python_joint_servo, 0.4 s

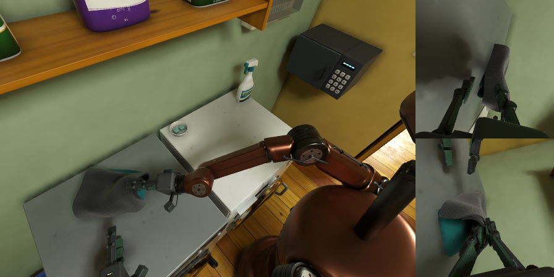R joints 151 0 -131 68 20 -16 48, 710 453 131, 66 68 -32, 6 37 93, 6. L joints 117 134 -120 104 -20 28 -163, 610 586 62, 86 -27 -43, 41 -13 90, 56. Torso joints 155. Camera 330 475 842, 42 -43 -80, -65 -76 7
right.servo_j([2.642, 0.007, -2.289, 1.193, 0.351, -0.285, 0.830])
right.gripper.move(0.006)
left.servo_j([2.039, 2.334, -2.087, 1.813, -0.346, 0.480, -2.840])
left.gripper.move(0.056)
torso.move(0.155)

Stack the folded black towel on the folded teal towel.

right.servo_j([2.656, -0.009, -2.302, 1.184, 0.367, -0.283, 0.824])
right.gripper.move(0.000)
left.servo_j([2.027, 2.312, -2.072, 1.815, -0.354, 0.463, -2.823])
left.gripper.move(0.066)
